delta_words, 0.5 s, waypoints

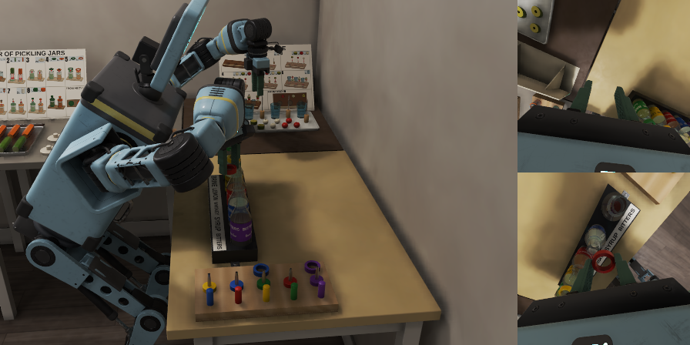R -73 643 1277, -2 100 -1, -63 -2 -78, 38. L 1 601 1788, 0 100 -1, 33 -1 -94, 42. Base. Camera 861, 0 46 89, 100 -1 0

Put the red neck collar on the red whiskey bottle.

R right 16 down 3 away 85 tipaway 0 close 10 L right 0 B500500500
